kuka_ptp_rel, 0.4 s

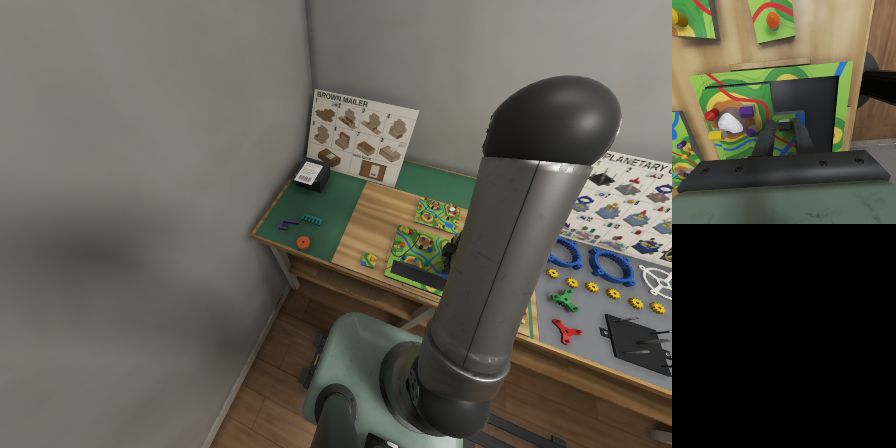R joints -19 32 -31 135 43 23 41, 390 -55 41, 0 0 -100, -100 0 0, 25. Torso joints 526. Base. Camera -3 176 725, 51 20 -84, 37 -93 0

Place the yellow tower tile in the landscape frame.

PTP_REL {A1 -0.78, A2 -0.78, A3 -0.98, A4 0.26, A5 -0.84, A6 0.54, A7 0.64}
GRIP(29.8)
